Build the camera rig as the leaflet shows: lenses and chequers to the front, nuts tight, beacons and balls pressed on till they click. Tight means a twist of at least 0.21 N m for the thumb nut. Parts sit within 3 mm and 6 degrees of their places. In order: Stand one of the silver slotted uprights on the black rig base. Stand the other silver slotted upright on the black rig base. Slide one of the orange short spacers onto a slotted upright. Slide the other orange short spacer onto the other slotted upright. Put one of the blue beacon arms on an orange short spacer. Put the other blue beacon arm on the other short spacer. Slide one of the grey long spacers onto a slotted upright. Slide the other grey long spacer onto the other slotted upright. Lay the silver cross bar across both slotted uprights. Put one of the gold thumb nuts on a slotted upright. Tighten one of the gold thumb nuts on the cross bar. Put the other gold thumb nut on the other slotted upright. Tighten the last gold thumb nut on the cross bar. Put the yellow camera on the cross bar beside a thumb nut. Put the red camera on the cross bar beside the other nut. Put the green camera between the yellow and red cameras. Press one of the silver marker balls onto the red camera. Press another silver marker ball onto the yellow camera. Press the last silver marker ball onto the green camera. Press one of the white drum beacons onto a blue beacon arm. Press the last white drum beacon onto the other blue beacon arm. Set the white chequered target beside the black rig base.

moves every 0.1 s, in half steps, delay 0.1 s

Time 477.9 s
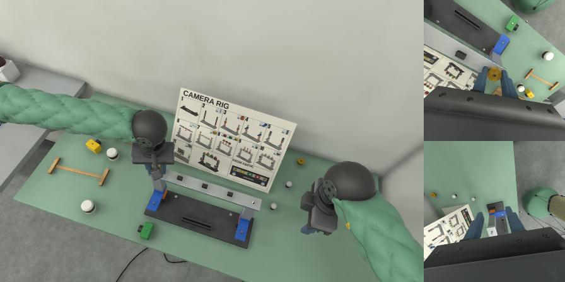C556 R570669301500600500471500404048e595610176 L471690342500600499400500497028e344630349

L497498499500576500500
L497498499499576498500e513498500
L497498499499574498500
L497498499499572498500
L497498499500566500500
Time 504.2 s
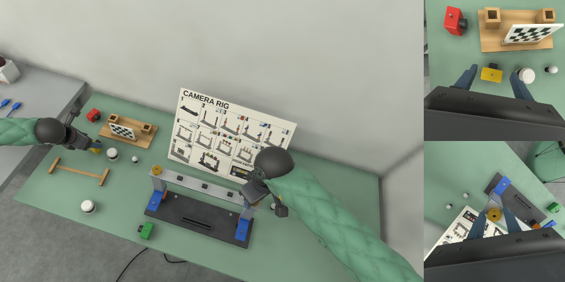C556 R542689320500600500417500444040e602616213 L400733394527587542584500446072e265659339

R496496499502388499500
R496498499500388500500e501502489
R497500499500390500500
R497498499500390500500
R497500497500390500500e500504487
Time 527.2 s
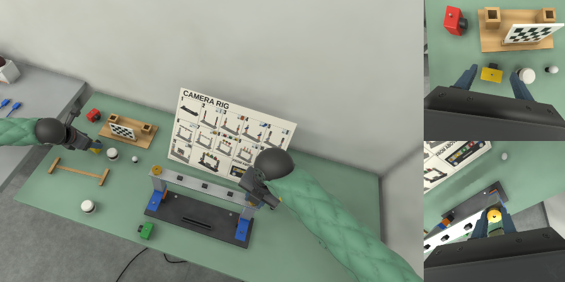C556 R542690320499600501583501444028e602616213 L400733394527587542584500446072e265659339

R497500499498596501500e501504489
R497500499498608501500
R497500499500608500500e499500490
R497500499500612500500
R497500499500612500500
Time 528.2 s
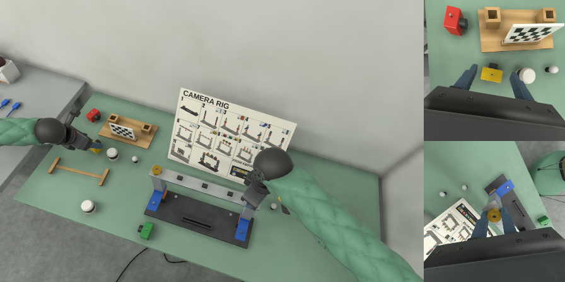C556 R542690320500600500427500431028e602616213 L400733394527587542584500446072e265659339

R497500499501614502500
R496498499500614500500
R496498499498614501500e503506484
R496498499501614502500
R496498499501612502500e501504483
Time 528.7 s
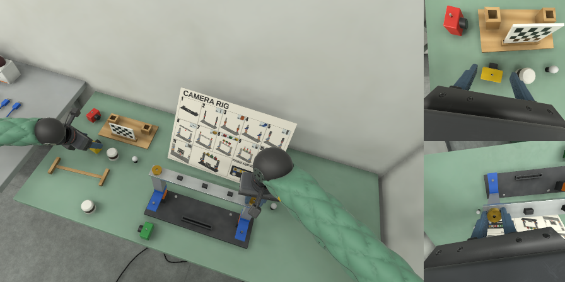C556 R542690320500600500404500527028e602616214 L400733394527587542584500446072e265659339

R496498499500610500500
R496498499500608500500
R497498499500606500500e502504485
R497498499500586500500
R496498499500544500500
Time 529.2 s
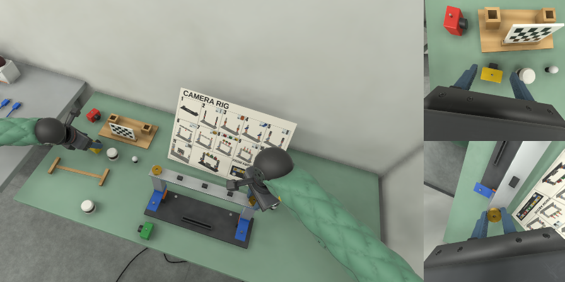C556 R542690320500600500460500592028e602616213 L400733394527587542584500446072e265659339

hold
hold
R497498499500500500515
R497498499500500500511
hold
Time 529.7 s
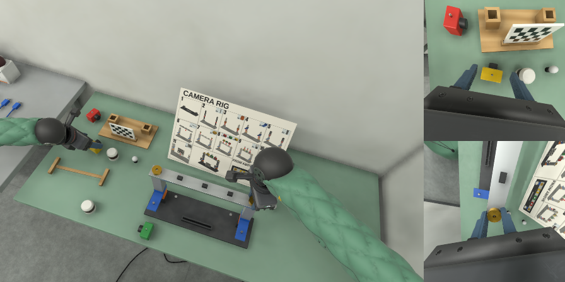C556 R542690320500600500488500599030e602616214 L400733394527587542584500446072e265659339

hold
R497500499500494500500
R497500499500458500500
R497500499500418500500e502502485
R497500499500394500500
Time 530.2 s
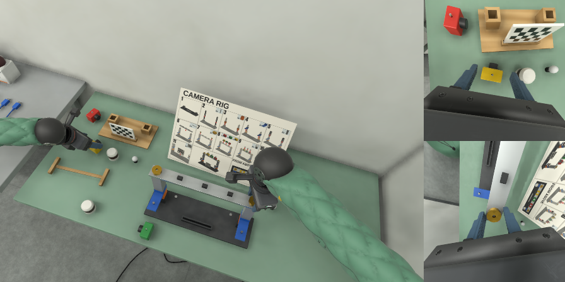C556 R542690320500600500477500597039e602616213 L399733394527587542584500446072e265659339

R496498499502390499500
R496498499502388499500e500504487
R497500499500388500500
R497500499500390500500
R497500499500400500500e500506487
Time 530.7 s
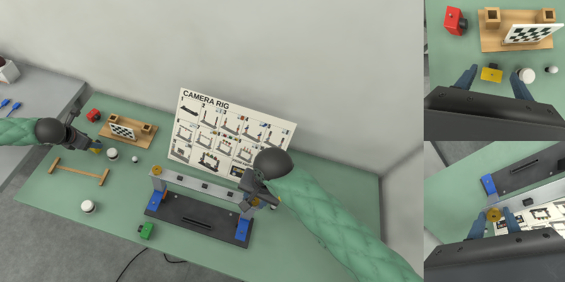C556 R542690320500600500410500544039e602615214 L400733394527587542584500446072e265659339

R497498499500436500500
R497498499500476500500
hold
R497498499500500500479
hold
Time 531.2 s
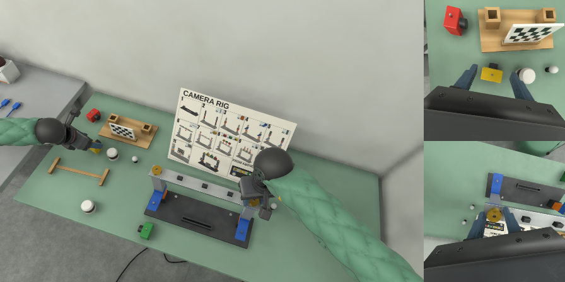C556 R542690320500600500401500488039e602615213 L400733394527587542584500446072e265659339

hold
hold
R496500499502502499500
R496500499502510499500
R497500499500520500500
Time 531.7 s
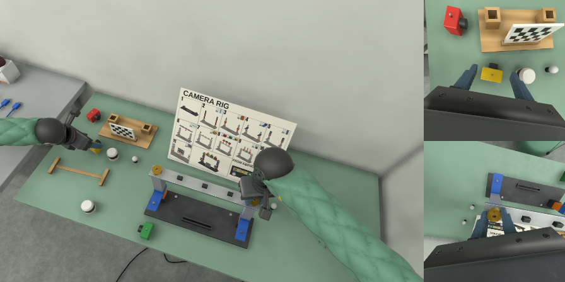C556 R542690320500600500401500488028e602615213 L400733394527587542584500446072e265659339

R497500499500528500500
R497500499500532500500
R497500499500536500500
R497500499500542500500
R497500499500550500500e499500490
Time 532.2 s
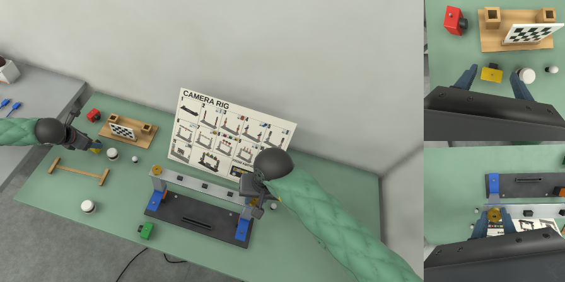C556 R542690320500600500401500513028e602616213 L400733394527587542584500446072e265659339

R496500499500556500500
R496500499500562500500
R496500499500568500500
R496500499500572500500
R496500499500572500500e500498487
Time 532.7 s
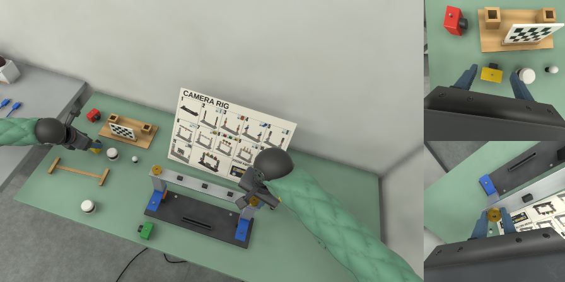C556 R542690320500600500420500560028e602616213 L400733394527587542584500446072e265659339

R496500499500558500500
R497498499500494500500
hold
hold
hold
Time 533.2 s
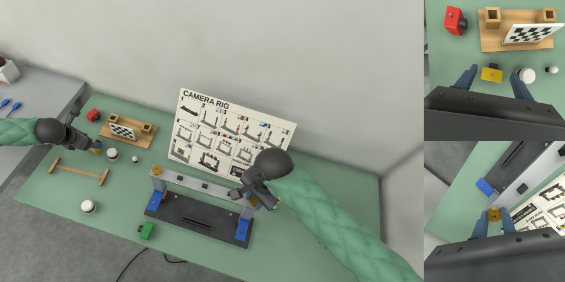C556 R543690320500600500436500576027e602615213 L399733394527587542584500446072e265660339

hold
R496498499500512500500
R496498499500522500500
R496498499500520500500
hold
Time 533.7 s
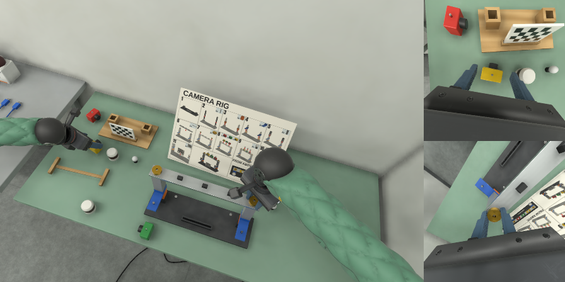C556 R543690320500600500439500579027e602616213 L400733394527587542584500446072e265660339

hold
L496512499
L496524499
L496536499
L496540499
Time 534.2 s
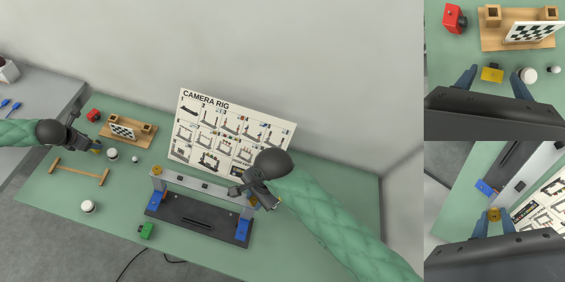C556 R543690320500600500443500582027e602616213 L399735394527587542584500446072e265661338

L495536497
L497522499
L497510499
L497504499
hold
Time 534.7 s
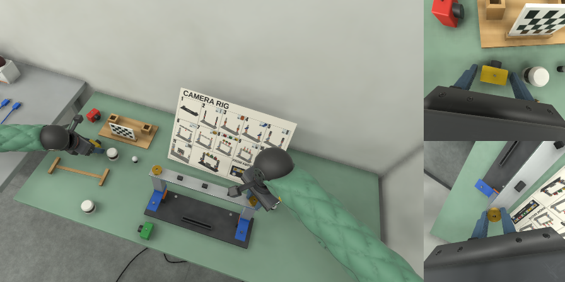C556 R543690320500600500443500582027e602616213 L399742395527587542584500446072e266664338

R497498499500502500521 L497500499500500500466
hold
hold
hold
R497500499
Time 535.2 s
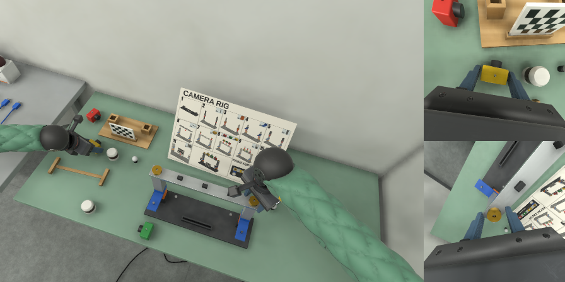C556 R542690320500600500443500582048e602616213 L399742394527587542584500446049e266664338

hold
R497494499 L500496500
R497484499 L499486498502502499500
R500472500500496500500 L505472494502508499500e507484510
R503462501500492500500 L510458491500514500500
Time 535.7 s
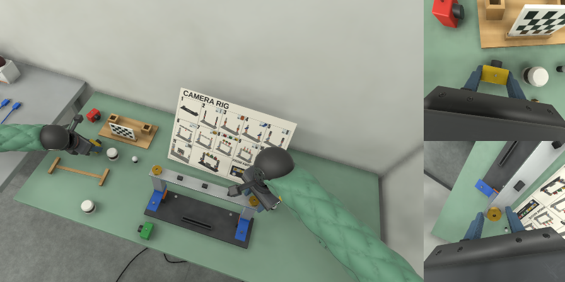C556 R543689320500600500444500583048e602615213 L399742395527587542584500446049e266664338

R510462505502484499496 L520450485500522500500
R518472509500474500500 L528450481500532500500
R523482512499466498500 L535454477499536498500
R526490515499462498500 L538456475499538498500
R528496514500462500500 L542458472500540500500
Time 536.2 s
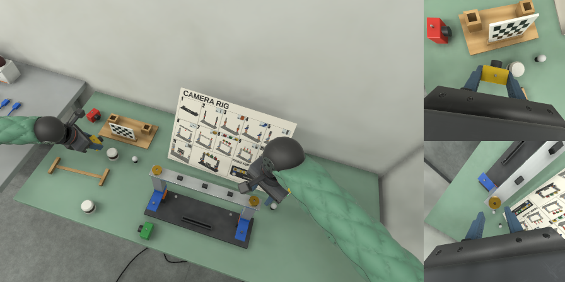C556 R546681322500600500430500571044e602614212 L405730390536586535570500428049e265657340

R530500516500460500500 L543460472500542500500e528476529
R529502514500460500500 L543462470500542500500e530478530
R527504512500460500500 L541462470500540500500e535482531
R527508512502460499500 L542462468500540500500e537482532
R524512511502460499500 L542462468499540498500
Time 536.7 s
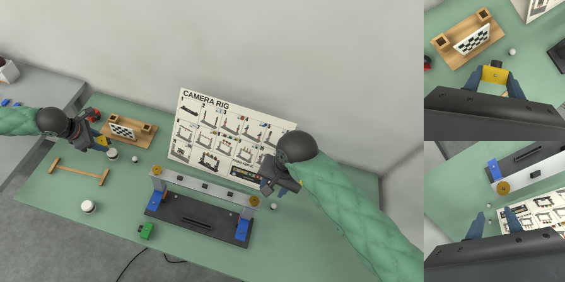C556 R555681326500600500409500542044e602614212 L417720383546587520540501408049e269652344

R523518512500460500500 L540464468497540499500
R518524511499460498500 L541462470500540500500
R516526510501460497500 L541462470500542500500
R512528505502462499500 L540464468500540500500
R511530503500462500500e501506491 L542462468500540500500
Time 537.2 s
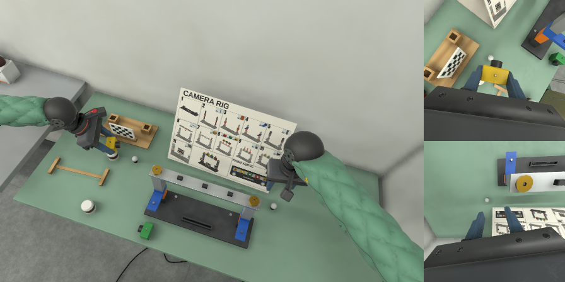C556 R561686330500600500400500507044e602616213 L428710376550587503505500400049e276648350

R509530503500462500500 L538464469500540500500
R508530506500460500500 L539462471500540500500e562488537
R506532505500460500500 L537464472500540500500e564488536
R505532503500460500500 L538464469500540500500e566490536
R505532503500462500500 L538464469499540498500e568488535
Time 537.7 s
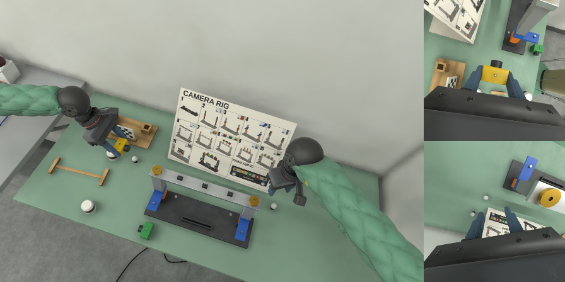C556 R564694331500600500403500475044e602617215 L438701369548587487472501404049e287645357

R506530505502462499500 L537462470500540500500e570488535
R508532504502460499500 L537462470500540500500e578492534
R508532504500460500500 L538462469500540500500e580492534
R507532502500460500500 L537464472500540500500e579490532
R505532503499460498500 L537464470498540501500e583490530
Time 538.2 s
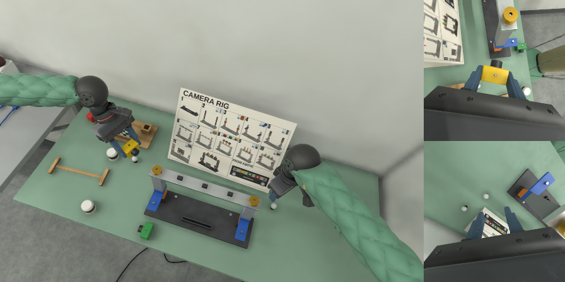C556 R566704332500600500420500440044e602619217 L450691360539587469437501423049e301643364

R507532502501462497500 L535464470498538501500e584490528
R506532505502462499500 L537464470500540500500e588490527
R508532504500460500500 L537464472500540500500e592486526
R508532504500460500500 L538468469500540500500e598484524
R508532504500460500500 L539472471500540500500
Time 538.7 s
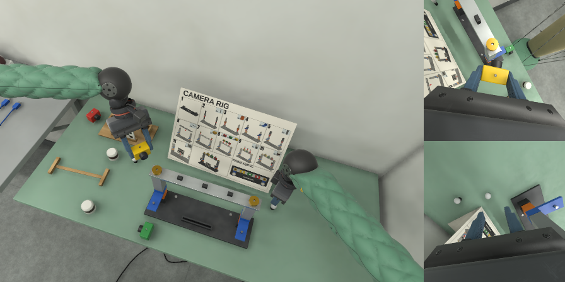C556 R568711334500600500444500417044e602621219 L459683354527587458415500447049e318640370

R507532502500460500500 L542478468500540500500
R505532503500460500500 L542482468500540500500
R506532505500460500500 L544488467499540498500
R506532505500462500500 L545492469499540498500e607492508
R508532504502462499500e499506504 L545498469502540499500
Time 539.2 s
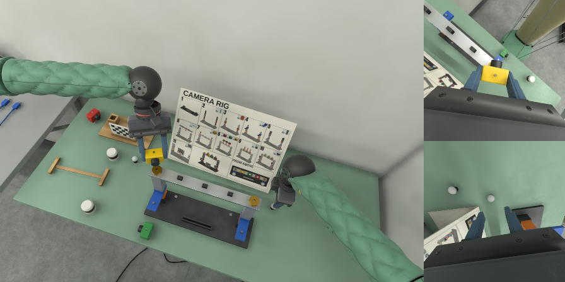C556 R570720335500600500477500403044e601624222 L470677346509587451402500480049e339638373

R507530502502460499500 L544498467502540499500
R507530502500462500500 L544502467500538500500
R505536503499468498500 L541506470500536500500
R503534501499476498500 L531512478500528500500
R500528500500484500500 L522518483500520500500
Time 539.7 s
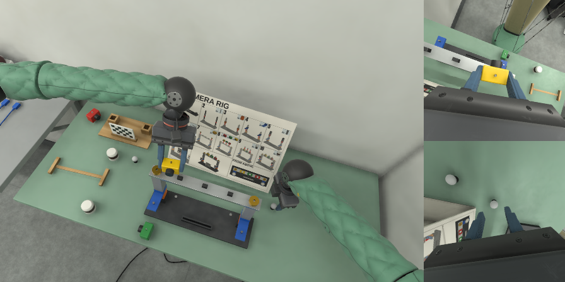C556 R573730336500600500514500401044e601625225 L483677338491587451402500519049e360638374

R498518501 L512520490500512500500
R497510499502498499500 L503516495
L497510499
hold
hold
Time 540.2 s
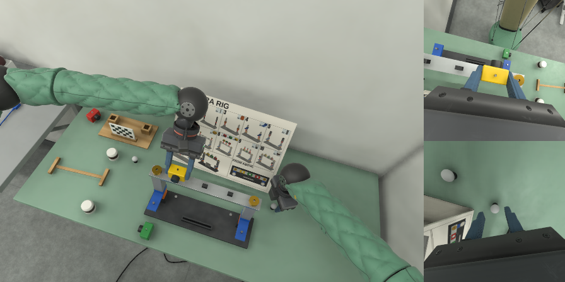C556 R573735337500600500522500402044e601627226 L487681335485586452404500529049e367640373

hold
hold
hold
R499498498
R503498495 L497498497
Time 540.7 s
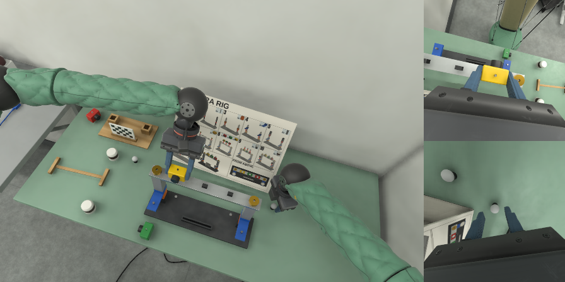C556 R573735337500600501521501402044e601627226 L487682335486587452404500528049e367640373

R503498495
R501498496
L497498499
hold
hold
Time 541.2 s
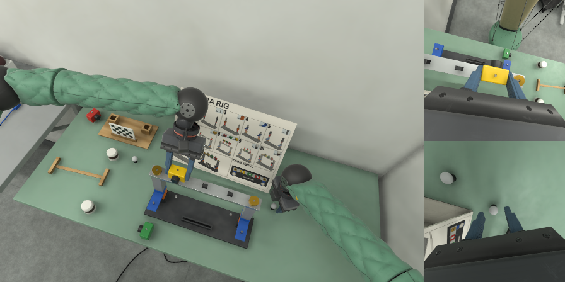C556 R574735336500600501521501402044e601627225 L487682335486587452404500528049e367640373

hold
hold
hold
L499500498
L502502499497500499500
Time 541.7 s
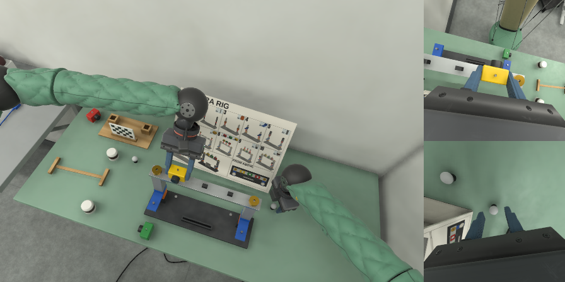C556 R574735336500600501521501402044e601627226 L487682335486587452404500528049e367640373

L504504499494500500500
L504508499e528504495
L499510498
L497510499
L497510499
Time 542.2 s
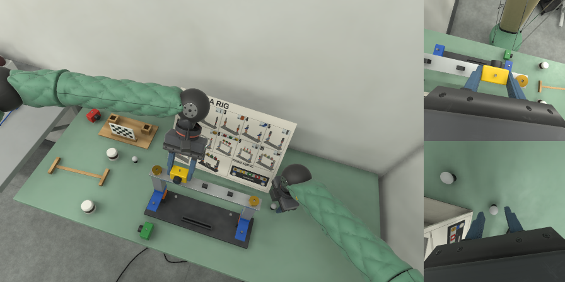C556 R574735336500600501521501402044e601627226 L488683335485585450404500528049e368641372

L497510499
L497512499
L497512499
L497508499
hold
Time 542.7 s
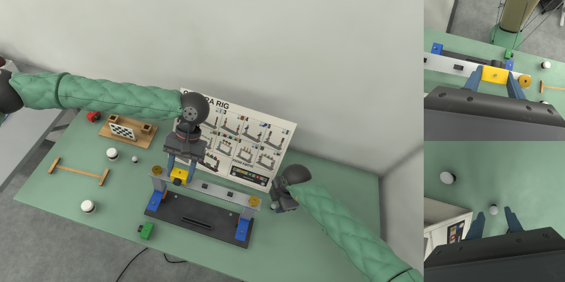C556 R574735336500600501521501402044e601627226 L488686335485585450404500528049e368643372

hold
L497498499 B500500500
hold
hold
hold
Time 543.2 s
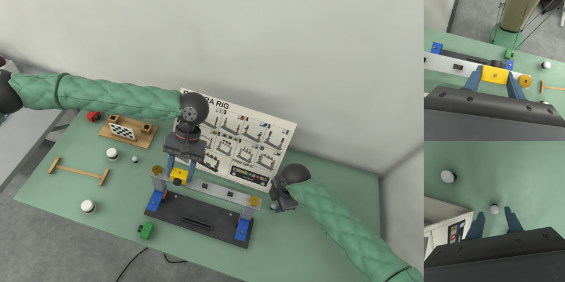C556 R573736337500600501522500402044e601627226 L488687336486585449404501528049e367643372

L493498498501500502514
L494498500501500502513
hold
L496498499500500500500
hold
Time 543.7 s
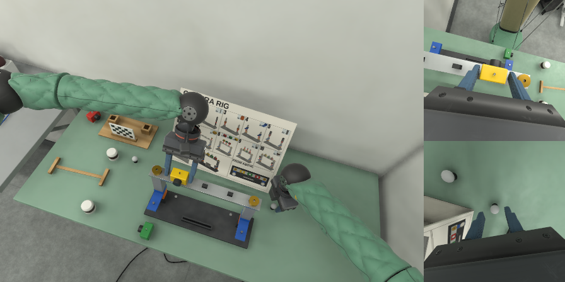C556 R573735337500600501522501402044e601627226 L487687336485585450404500528062e367643372

L501492496
L503484495500502500500
L501466497
L496448501
L483444514502494499500e503468503
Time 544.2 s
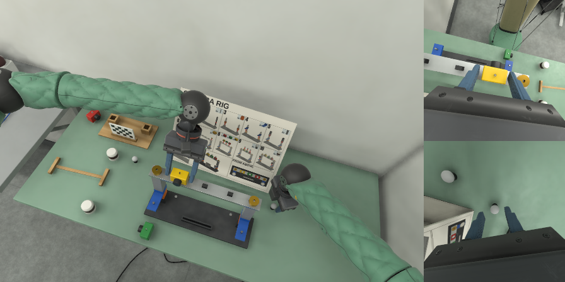C556 R573735337500600501522501402044e601627226 L488684335485585450404500529062e368642372

L469458527502488499510e478476505
L449482545504482499500e456488506
L435508560506478498500e432502505
R497498499 L425528570506472498500e419510502
L424538570506470498500e422512499
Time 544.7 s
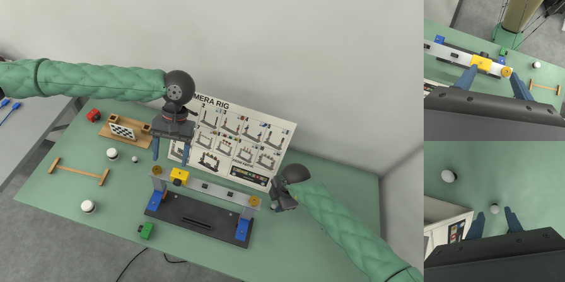C556 R573735337500600501522501402044e601627226 L479676345492587451401500517072e355637374

L424542572506470500500e425512496
L425544574506472500500e429516493
L425546574506472500500e430516491
L422546573506470500500e431516488
L422546573507470502500e435512487
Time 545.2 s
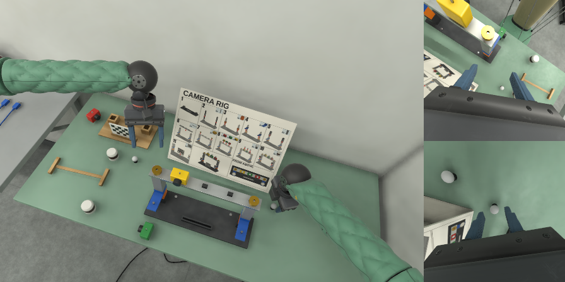C556 R574735336500600501522501402044e601627226 L462686362503589454400501493072e330641372

L424544572507470502500e443512486
L425546574507472502500e447514485
L421548575507470502500e449510485
L421548575507470502500e451508484
L423544575507470502500e457510484
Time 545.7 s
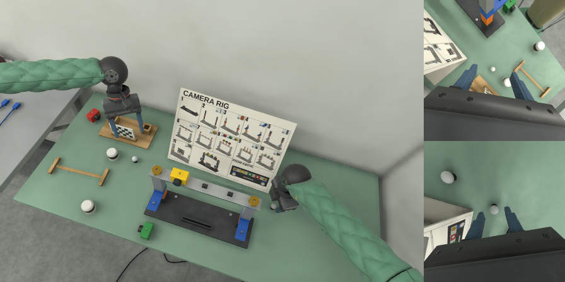C556 R574735336500600501521501402044e601627226 L441700383514592463406500465072e310644367

L423546575505470503500e462510485
L424544572505470503500
L421546575508470504500
L421546575508470504500
L421546575506470505500e477506488
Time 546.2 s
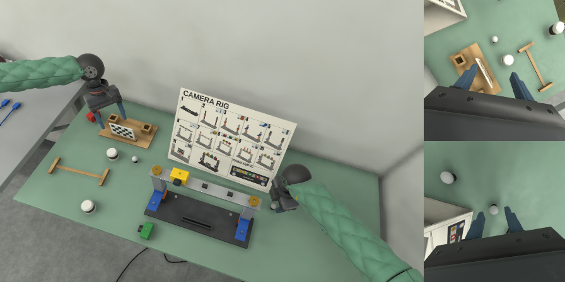C556 R574735336500600501521501402044e601627225 L423710400520593471418500443072e296647361

L420548573506470505500e482504491
L422546573506470505500e487506493
L422546573506472505500e489512493
L427544569504474505500e499512498
L435546560504476505500e501512497
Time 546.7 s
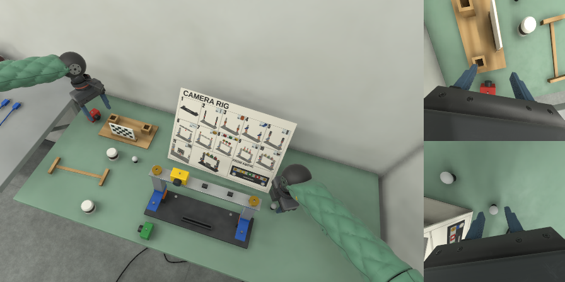C556 R574735336500600501521501402044e601627225 L403722420523595481436500423072e288649357

L454542542503482503500e506512500
L469536527503488501500e509510503
L487520511
L494510502
hold
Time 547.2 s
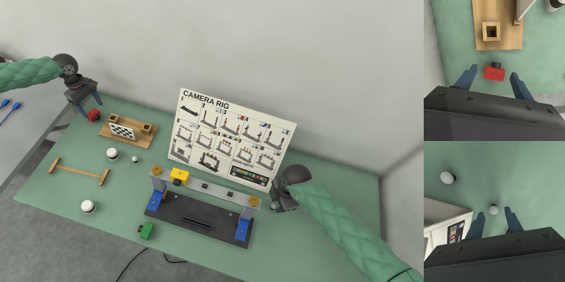C556 R574735336500600501521501402044e601627225 L391733432523596486449500414072e287652356

hold
L497500499
hold
hold
hold
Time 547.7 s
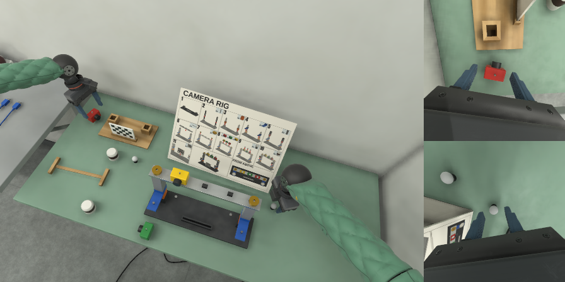C556 R574735336500600501521501402044e601627225 L391734432523596487449500414072e287652356

hold
L494500500
L492500500
hold
hold
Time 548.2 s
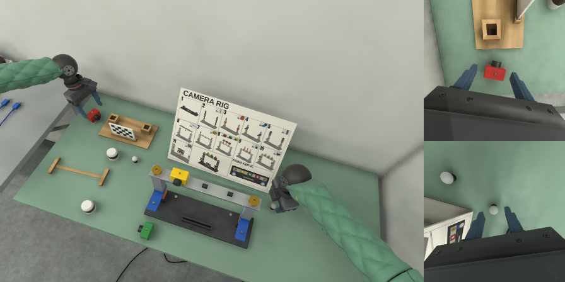C556 R574735336500600501521501402044e601627225 L391734432523596487449500414072e287652356

L495510497
L492522496501498502500
L492536496
L495540497
L496534499
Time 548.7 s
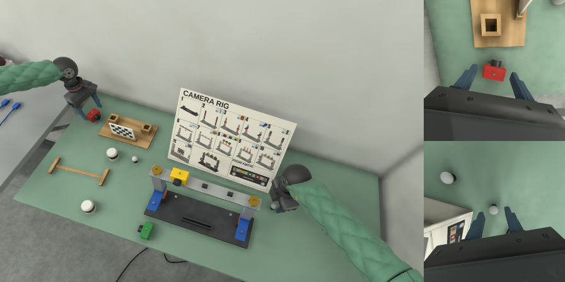C556 R574735336500600501521501402044e601627225 L390738432522597487450500414072e287653355

L498520501
L497510499
hold
hold
L499500498500500500466
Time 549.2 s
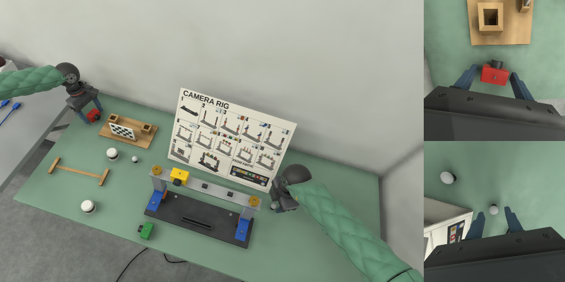C556 R574735336500600501521501402044e601627225 L389743432522597487450500414072e288656355

hold
hold
hold
hold
hold
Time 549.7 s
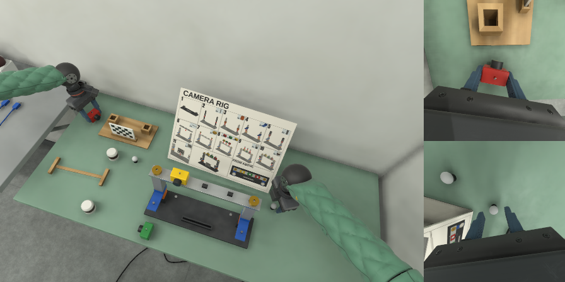C556 R574735336500600501521501402044e601627225 L389743432522597487450500414049e288656355

L497494499
L501482496500502500500
L510464491500504500500
L521448481500508500500e509476510
L536434468500514500500e515470514
